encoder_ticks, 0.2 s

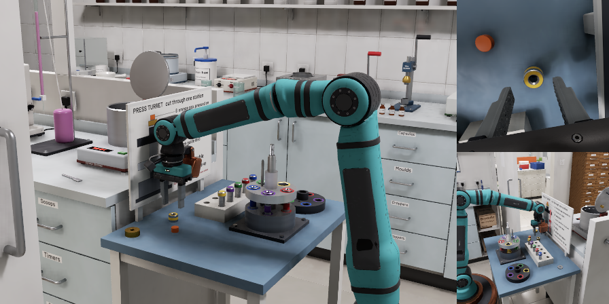R joints -14 5 105 0 71 93, 672 157 862, 0 0 -100, 98 20 0, 50. Camera -548 1196 1442, 67 -70 -26, -72 -69 1
1883,2104,3238,2046,2850,3103,50

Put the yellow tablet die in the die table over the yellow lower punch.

1883,2104,3240,2048,2846,3103,50
